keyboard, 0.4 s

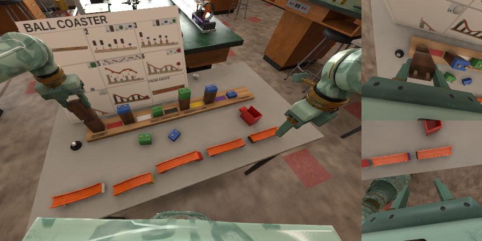R 343 366 233, 1 100 -1, 92 0 40, 64. L -382 385 344, 0 100 1, 95 -1 31, 50. Base. Head 1 54. Camera 1320, 0 81 59, 100 0 0

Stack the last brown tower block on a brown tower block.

L> f11 k1 x14
